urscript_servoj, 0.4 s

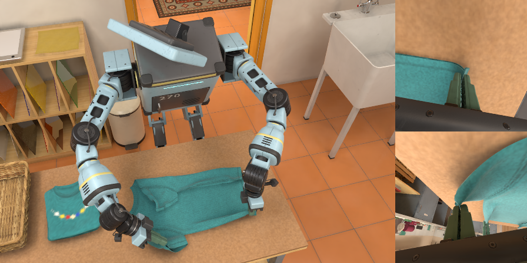R joints 120 33 -112 52 -28 50 77, 715 -210 870, 28 68 -67, -94 5 -34, 2. L joints 124 16 -112 60 -80 69 -54, 665 144 832, 11 -1 -99, 99 -10 11, 4. Torso joints 372. Base. Camera 1260 -228 2048, -64 17 -75, 26 97 0
servoj([2.0902, 0.5771, -1.9547, 0.9072, -0.4801, 0.8731, 1.3454]) # right
rq_move(251) # right
servoj([2.1602, 0.2805, -1.9577, 1.0407, -1.3887, 1.2084, -0.9421]) # left
rq_move(246) # left
set_torso([0.372])
set_base([0.000, 0.000, 0.0000])

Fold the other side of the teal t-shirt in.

servoj([2.1165, 0.6495, -1.9064, 1.0243, -0.5358, 0.8917, 1.1370]) # right
rq_move(254) # right
servoj([2.1961, 0.3307, -1.9728, 1.1661, -1.4389, 1.1587, -0.8573]) # left
rq_move(248) # left
